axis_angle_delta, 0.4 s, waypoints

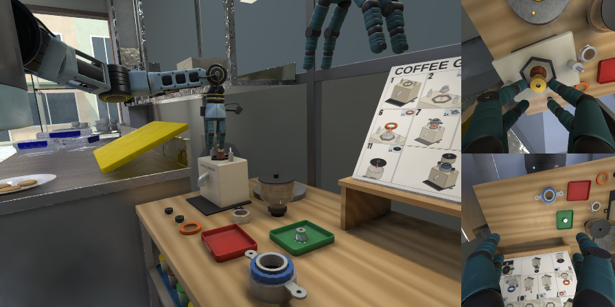R 564 -78 389, 0 0 -100, 0 100 0, 112, tips 19 -66 131, 19 66 131, -19 66 131, -19 -66 131. L 512 436 202, -8 1 -100, -19 -98 0, 30, tips 18 23 131, 19 -23 131, -19 -22 131, -19 23 131. Base. Camera 256 -387 324, 35 92 -18, 93 -36 -6

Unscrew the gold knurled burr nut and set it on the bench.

right position: 0.0 0.0 0.0; rotation: 1.00 0.00 -0.09 0.1
left position: 0.8 1.3 0.0; rotation: 0.01 0.00 -1.00 47.5; gripper: 3.0; thumb: 0.0 0.0 0.0; index: 0.0 -0.1 0.0; middle: 0.0 0.0 0.0; ring: 0.0 0.0 0.0
base: 0.0 0.0 0.0
